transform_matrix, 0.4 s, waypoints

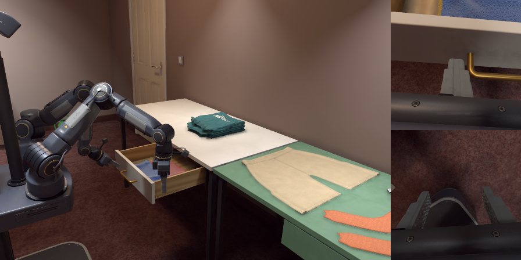R 463 -430 862, 0 0 -100, -50 -87 0, 70. L 459 125 721, 76 0 -65, 0 -100 0, 0. Base. Camera -54 -1399 1491, 53 78 -33, 83 -56 2
right matrix: 0.866 -0.499 0.003 0.463 -0.499 -0.866 0.003 -0.430 0.001 -0.004 -1.000 0.862; gripper: 0.070
left matrix: 0.645 0.003 0.764 0.459 0.001 -1.000 0.003 0.125 0.764 -0.001 -0.645 0.721; gripper: 0.000
base: 0.000 0.000 0.000

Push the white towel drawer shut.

right matrix: 0.867 -0.499 0.001 0.463 -0.499 -0.867 0.002 -0.430 0.000 -0.003 -1.000 0.862
left matrix: 0.646 0.003 0.763 0.467 0.001 -1.000 0.003 0.126 0.763 -0.001 -0.646 0.722
